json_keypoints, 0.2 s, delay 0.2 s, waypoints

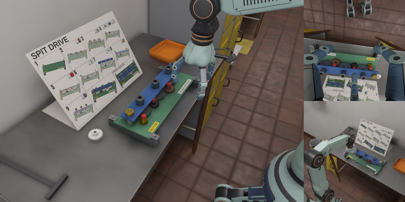R 354 -81 1045, 0 -1 -100, 60 80 -1, 106, tips 0 -64 147, 52 30 147, -52 30 147. Base. Camera 340 528 1499, 18 -72 -67, -97 -25 1
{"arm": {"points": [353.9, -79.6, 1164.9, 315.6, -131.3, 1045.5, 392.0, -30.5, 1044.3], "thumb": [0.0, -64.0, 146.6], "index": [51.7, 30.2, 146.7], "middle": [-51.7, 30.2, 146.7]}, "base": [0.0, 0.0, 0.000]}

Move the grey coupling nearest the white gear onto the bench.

{"arm": {"points": [347.5, 7.9, 1149.1, 299.6, -0.3, 1029.4, 393.8, 15.6, 1028.8], "thumb": [0.0, -51.9, 146.4], "index": [35.3, 20.5, 146.5], "middle": [-35.3, 20.4, 146.5]}}
